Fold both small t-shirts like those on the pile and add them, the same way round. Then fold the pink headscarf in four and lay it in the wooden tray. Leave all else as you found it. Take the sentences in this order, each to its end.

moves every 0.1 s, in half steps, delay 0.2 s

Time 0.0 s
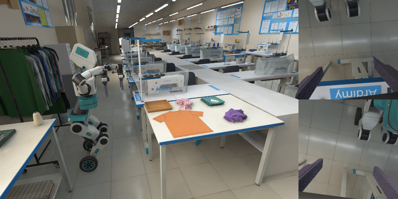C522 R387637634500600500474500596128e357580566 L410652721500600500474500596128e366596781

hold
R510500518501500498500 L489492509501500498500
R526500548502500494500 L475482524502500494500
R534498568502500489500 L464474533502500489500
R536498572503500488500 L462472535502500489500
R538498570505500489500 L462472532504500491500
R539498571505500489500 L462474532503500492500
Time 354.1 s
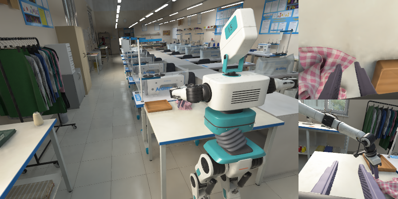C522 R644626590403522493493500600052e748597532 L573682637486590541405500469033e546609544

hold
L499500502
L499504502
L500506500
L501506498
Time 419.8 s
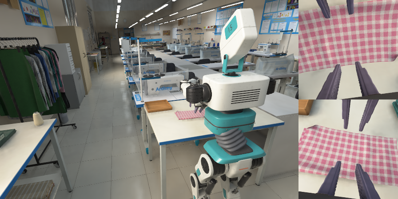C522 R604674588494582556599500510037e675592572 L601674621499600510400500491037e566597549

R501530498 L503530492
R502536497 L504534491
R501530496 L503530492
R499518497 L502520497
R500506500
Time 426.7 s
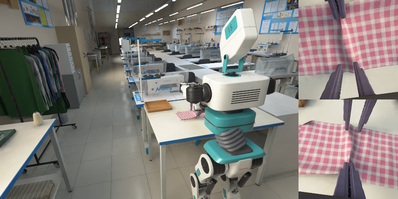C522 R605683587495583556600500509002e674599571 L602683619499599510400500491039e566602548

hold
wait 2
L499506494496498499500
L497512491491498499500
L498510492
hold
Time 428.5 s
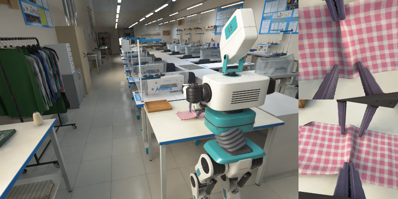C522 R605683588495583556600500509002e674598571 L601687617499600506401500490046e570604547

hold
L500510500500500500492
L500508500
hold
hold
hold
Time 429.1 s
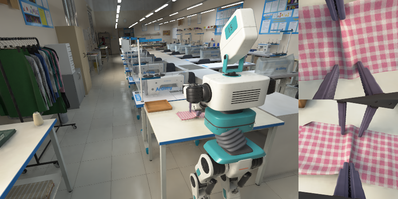C522 R605683587495583556600500509002e674598571 L601688617499600506400500490046e571604547

R499500502
L500508500500500500496
hold
L500508500500500500494
hold
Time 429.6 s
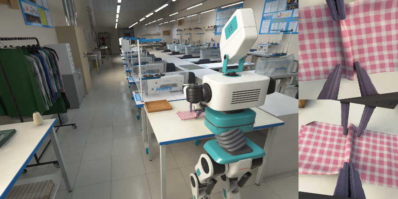C522 R605683588495583556600500509002e674598571 L602688617499600506400500490034e571604547

L498510499500500500495
hold
L498508499500500500494
hold
L498510499500500500495
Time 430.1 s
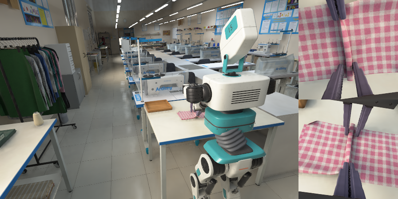C522 R605683588495582556600500509002e674598571 L602688617499600506400500490019e571604547

hold
L498508499500500500495
hold
L498510499500500500494
hold
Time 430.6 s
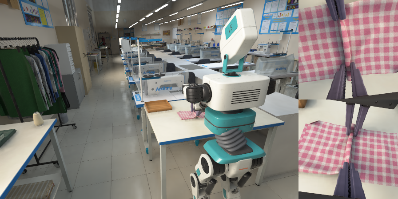C522 R605683588495582556600500509002e674598571 L602688617500600506400500490012e570604547

L498508499500500500494
L501508498498500499494
L501510498498500499495
hold
L500508500500500500500
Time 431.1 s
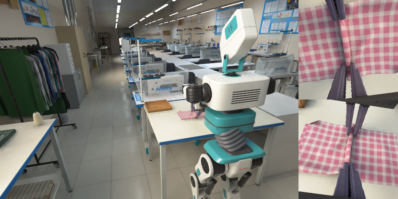C522 R605683588495583556600500509002e674598571 L602688617500600506400500490011e570604547

hold
hold
hold
R498484499 L499492497
R498468499 L499474497
R499462497 L497460498
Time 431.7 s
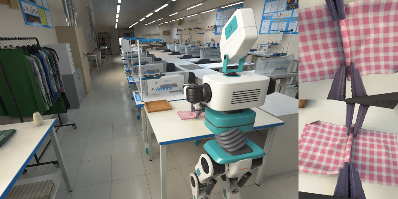C522 R605683588495583556600500509002e674598571 L602688617500600506400500491011e571604547

R499462497 L498456496
R498462499 L499458497
R498464499e499476502 L498458496
R499462497e499472502 L498460496
R496462495 L497460498
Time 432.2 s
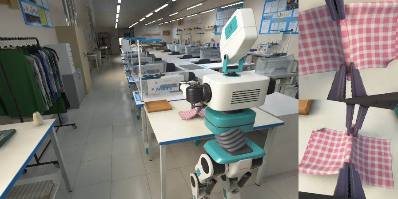C522 R604673587495583556600500509002e675593572 L601678617500600506400500491011e564599548

R497462498 L498460496
R498462496 L498458496
R498460496 L498460496
R497460498 L498460496
R495460497 L496460495
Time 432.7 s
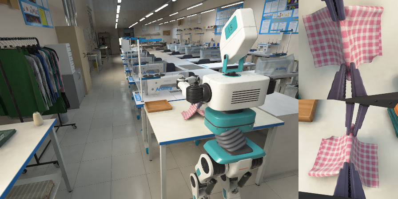C522 R604663586495583556600500509002e676587572 L601668616500600506400500491011e559593549

R496460495 L495458497
R496460495 L496460495
R496460495 L496460495
R496460495 L496460495
R495458497e495474497 L495460497
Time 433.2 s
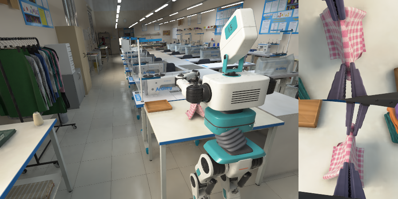C522 R603651585495583556600500509002e676581572 L600655615500600506400500491011e556587549

R493460496e495472497 L494460494
R493458496e493474496 L494460494
R496458495 L494460494
R496460495 L496462495
R498476496 L497476498
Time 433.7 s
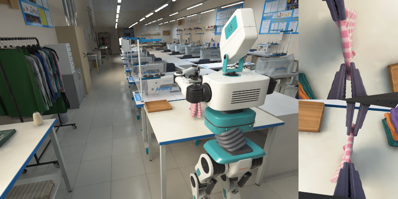C522 R601639583495583556600500509002e675574572 L598644613500600506400500491011e553581549

L498494499
hold
hold
hold
hold
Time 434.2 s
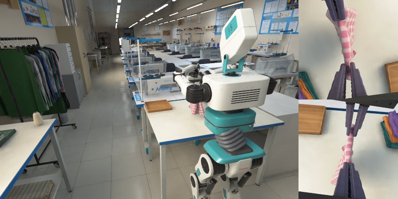C522 R601634583495583556600500509002e674571571 L597639612500600506400500491011e553579549

hold
hold
hold
hold
hold
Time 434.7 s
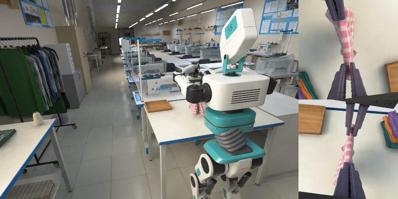C522 R601634583495583556600500509002e674571571 L597639613500600506400500491011e553579549

hold
hold
hold
hold
hold
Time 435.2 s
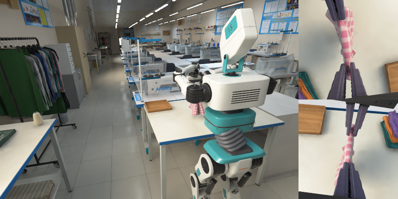C522 R601634583495583556600500509002e674571571 L598639612500600506400500491011e553579549

hold
hold
hold
B500500501
B498500506
B494500516
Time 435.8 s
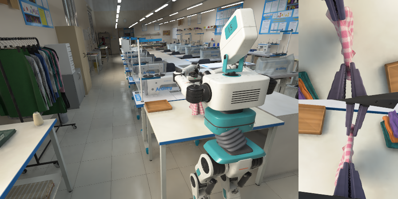C522 R601634583495583556600500509002e674571571 L597639612500600506400500491011e553579549

B490500527
R497498498 L497498498 B486500538
B482499548
B479499556
B476499563
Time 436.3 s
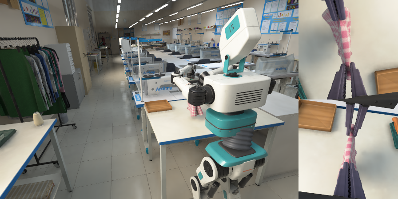C522 R591634575490583555598500519002e667571571 L585639604499600506402500481011e548579539

R498500499 L498500499 B474498569
B473498574
B472498576
B472498576
B472498576
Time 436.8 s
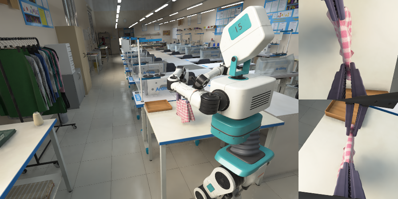C522 R569634550476583551590500543002e645571565 L556639576498600506410501456011e537579505

B473498573
B475498569
B477498563
B480499556
L502500501 B483499547
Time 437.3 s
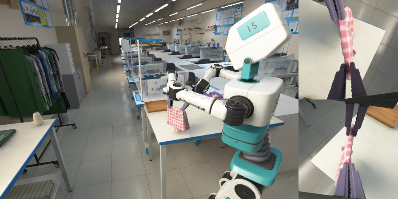C522 R556634520464583543576500565002e622571553 L536639543497600505424501435011e536579465

B486500537
R501500503 L501500503 B490500527
B494500516
R501500503 L501500503 B500500506
B512500500
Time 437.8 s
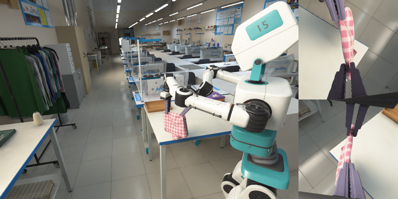C522 R551634499457582536564500577002e611571543 L527639518496600504437501423011e541579442

B528500499
B541500500
B549500500
B551500500
L502500501 B545500500
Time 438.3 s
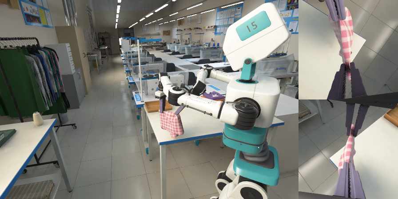C522 R540634506456583536564500577002e602571549 L516639525495600504437500422011e533579446

B533500500
B517500500
B505500497
B502500488
B506500475
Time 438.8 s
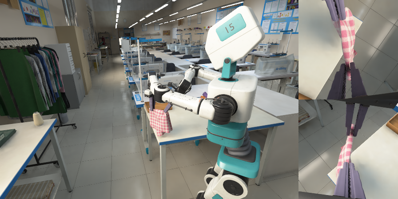C522 R524634517457583536564500577002e584571560 L501639535496600504437500422011e515579458

R499502504 B512500462
L499502504 B517499452
B520499443
R502500501 B522499436
L502500501 B524499430
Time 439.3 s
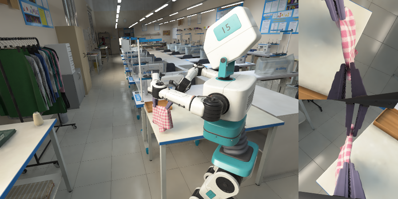C522 R528634529461583541572500570002e593571567 L507639550496600505429501430011e513579473

B525498426
B525498425
R502500501 B524498426
B523498429
B522499434
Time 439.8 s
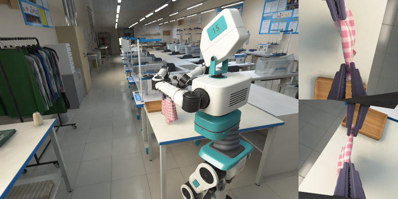C522 R542634560473583549588500548002e614571579 L527639587497600505413500452011e512579510

B520499441
B517499450
B513499460
L498500499 B509500471
R497500498 B505500484
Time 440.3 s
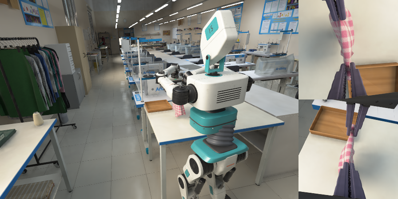C522 R561634584485583554597500526002e636571584 L553639613499600506403500474011e520579542

L497500498
L497498498
hold
hold
hold
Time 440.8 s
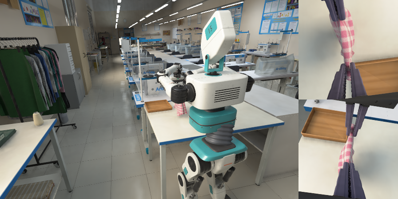C522 R566634588489583555598500520002e640571585 L559639617499600506402500479011e522579549

hold
R500498500 L500498500
Re501506498 Le501506498
Re501510498 Le503510499
Re502514497 Le504514501
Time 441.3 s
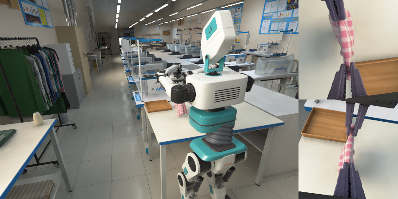C522 R566634588489583555598500520002e640571585 L559639617499600506402500479011e522579549

Re502514497 Le506514499
Re503516495 Le506518499
Re503518495 Le508516498
Re502520494 Le510520499
Re502520494 Le510518499
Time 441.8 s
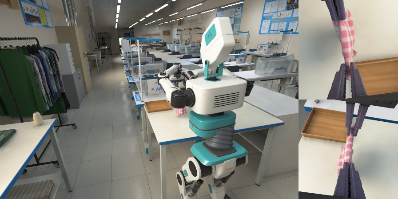C522 R566634588489583555598500520002e641575584 L559639617499600506402500480011e523583549

Re501518496 Le510516499
R500500500e501514496 L500500500e508514498
Re501512496 Le506512499
Re499508497 L500502500e506508499
hold
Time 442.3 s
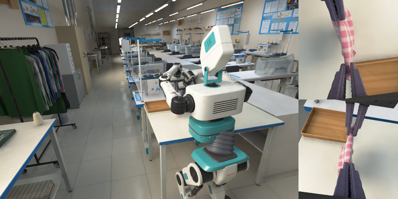C522 R566634588489583555598500520002e642580583 L559639617499600506402500480011e526587548

hold
R500502500
hold
hold
hold
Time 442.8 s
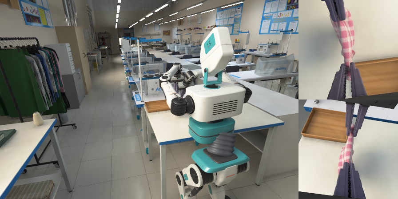C522 R566634588489583555598500520002e642581582 L559639617499600506402500480011e527588548

hold
R503496502501488498500 L489492498501488498500
R504490505503476495500 L479484496503476495500
R503486507503470495500 L475482498502470494500
R502488508502470494500 L475484498502470494500
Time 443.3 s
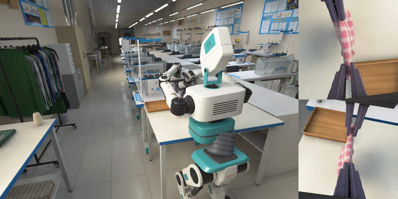C522 R566633589486582555596499526002e643581583 L558638617500600507404501473011e525588548

R501490513502472494500 L475486498502472494500
R498492513503472495500 L472486498503472495500
R497494512503470495500 L472488498503470495500
R497494515503470495500 L474490500503470495500
R496496517504472493500 L473492501504472493500
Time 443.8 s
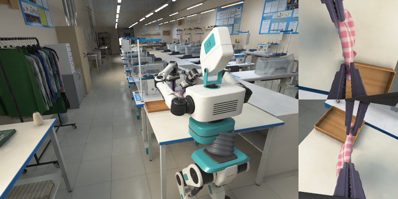C522 R567631591476582552587493550002e652582584 L551634617503600509414507450011e517587545

R493496517507472493500 L472492503506474494500
R490498519509472494500 L469494503507474493500
R487498523511472495500 L469494503510472492500
R487498527512474493500 L468496505510472492500
R486498529512474493500 L468496505512474493500
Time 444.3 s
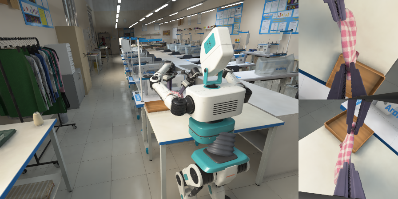C522 R564629596466581549567484573002e658584584 L543631617505598517433516428011e508587542

R485498531512474493500 L467498507512474493500
R481498533512472493500 L468498508510474492500
R480498535512472493500 L467496510510474492500
R480498537512474493500 L466496511512474493500
R480498537512474493500 L466498511512472493500
